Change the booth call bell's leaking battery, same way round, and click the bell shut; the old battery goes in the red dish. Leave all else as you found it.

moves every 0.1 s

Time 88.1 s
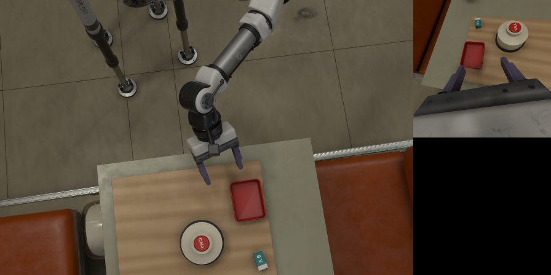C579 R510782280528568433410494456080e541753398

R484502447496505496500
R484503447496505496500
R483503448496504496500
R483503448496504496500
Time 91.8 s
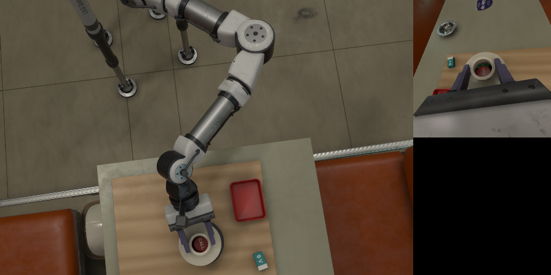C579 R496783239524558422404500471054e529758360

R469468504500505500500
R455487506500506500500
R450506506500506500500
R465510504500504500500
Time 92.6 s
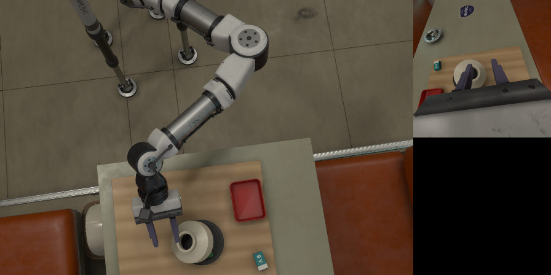C579 R476780241517558420402501479041e525754355

R505505499501501493500
R507508499502502489500
R509510499502502487500
R510511498502503485500
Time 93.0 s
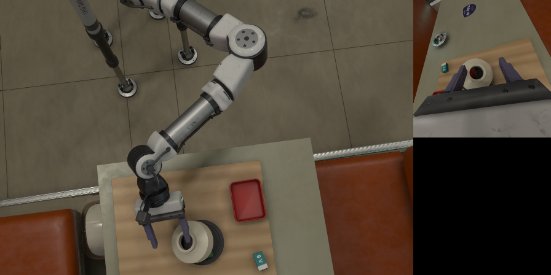C579 R479784241525556421403518482076e524752355

R510510498502503485500
R509510498502502486500
R509510498502502486500
R508508499502502488500
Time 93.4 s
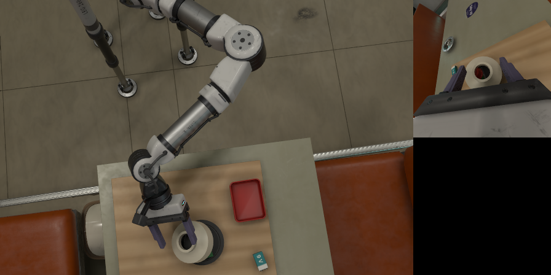C579 R483788240533553422409538487076e522749353

R506505499501502492500
R502503500500501496500
hold
R500500500
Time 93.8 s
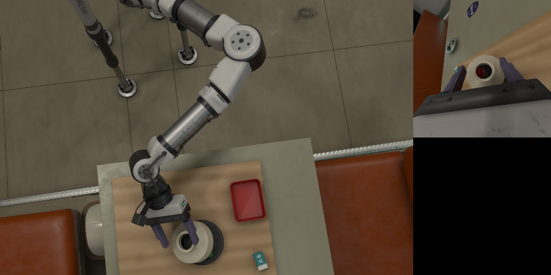C579 R484789240535551422411543488076e522749353

hold
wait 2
R504507499501500500496
R507513499
R507514499
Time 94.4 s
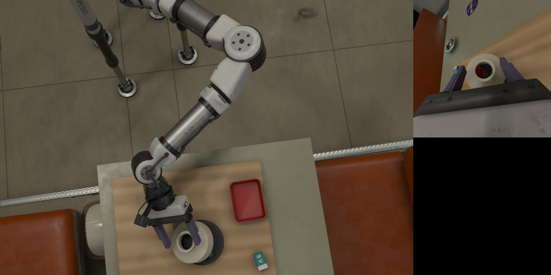C579 R486792239535552422411543489076e522750353

R505510500
R503505500
hold
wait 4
R500500500500500500469
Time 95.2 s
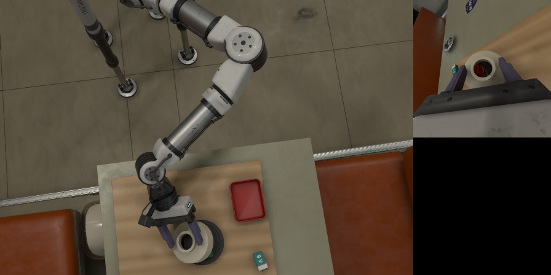C579 R487794239535552422411543489072e523752354

hold
hold
hold
hold
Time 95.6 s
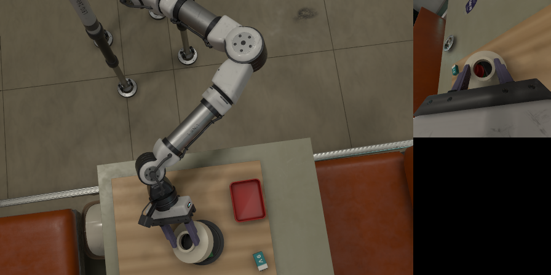C579 R487794239535552422411543489052e523752354

hold
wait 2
R500491500
R500481500
R499469500500500501500e497481504
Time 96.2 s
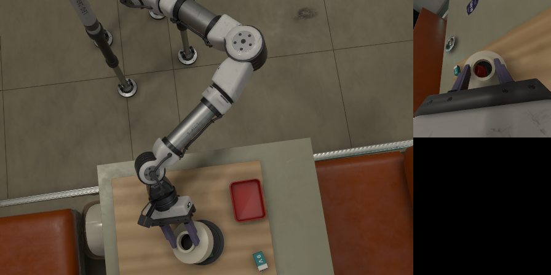C579 R487791239535552422411543489052e523750354

R494463501500499503500
R480475503501499509500
R465493504502499515500
R458507505502498517500
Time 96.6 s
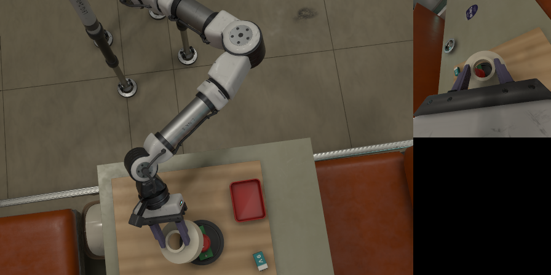C579 R479781240529557423406532488052e521746353

R457514505502498518500
R466523504502498518500
R476532503502499517500
R488532502501499512500
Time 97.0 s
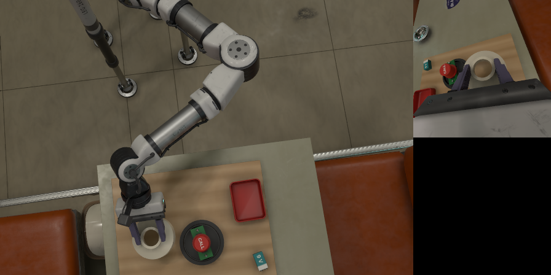C579 R465790242515565426401507486052e519755348

R496526501501499507500
R500519500
R500513500500500501500
R500507500
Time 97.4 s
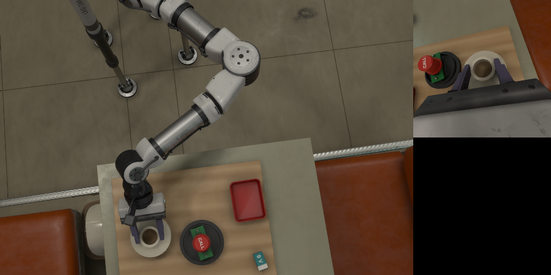C579 R463799242512567426401501485052e520761348

hold
hold
R501502500501500500520
hold
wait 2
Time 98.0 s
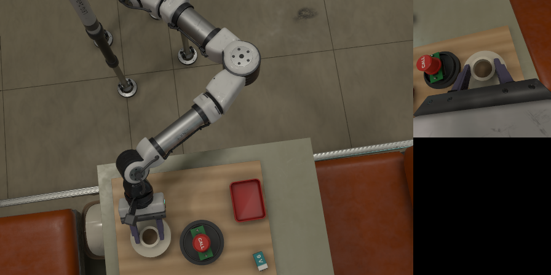C579 R463799242511566426401500485052e521761348

hold
R500500500
hold
hold
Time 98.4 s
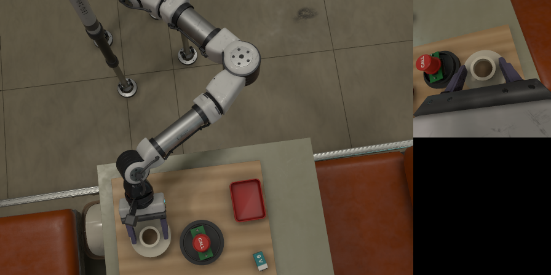C579 R464800242511567426401500485072e521762348

hold
hold
R502487500e500489502
R508475501499499500500
R525477503497496500500
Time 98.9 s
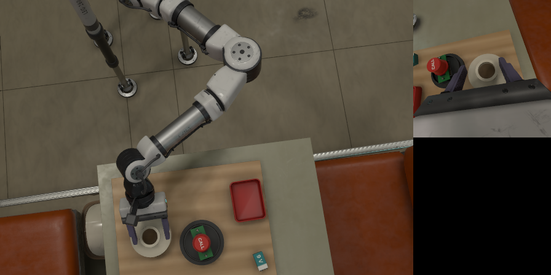C579 R466793243512566426401500484072e521758349

R543488505496493499500
R554496506495492499500
R554500507495492499500
R545501506495493499500
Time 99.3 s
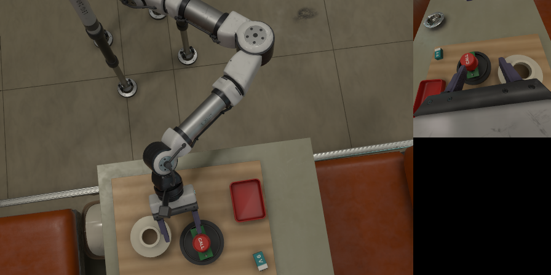C579 R486792245521561424404500474072e529759360

R534501505496495499500
R519501503498497499500
hold
hold
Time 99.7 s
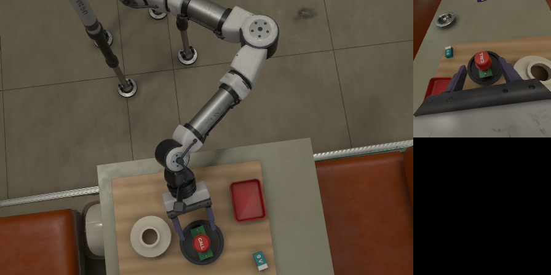C579 R495792246525558422405500469072e532761365

hold
hold
R500510500500499500480e499502498
R500520499500498500500e498507495
R499523499500498500500
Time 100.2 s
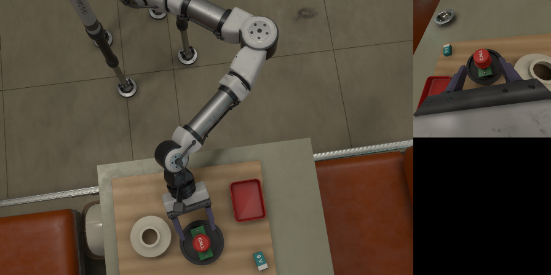C579 R495795246526558423405500468072e532762364

R500520500
R500516501
R500512500
hold
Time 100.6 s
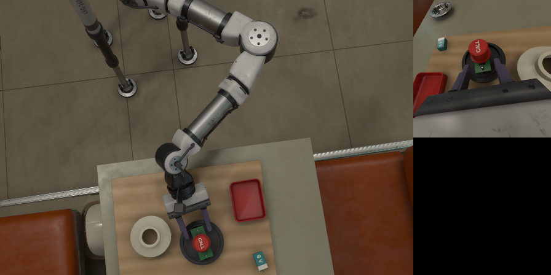C579 R495803246527558423406500467052e532766363

hold
hold
R500500500
R500500500500500500471
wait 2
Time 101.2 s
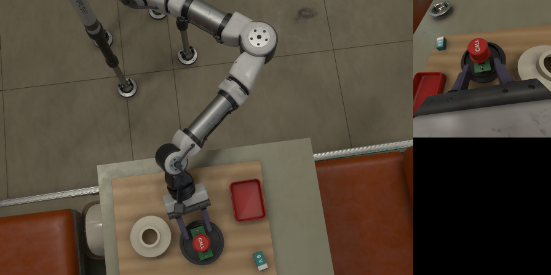C579 R495803246527558423406500467052e532766363

hold
hold
hold
hold
hold
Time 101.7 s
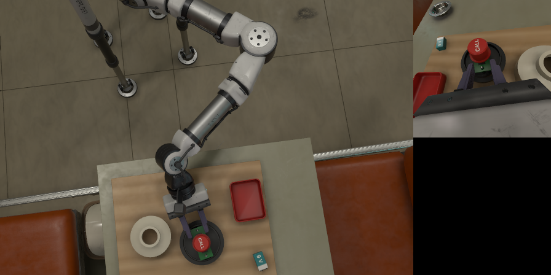C579 R495803246527558423406500467035e532766363

R499488500
R495477501500501500500
R481474503500503500500
R466479505500506500500e494485493
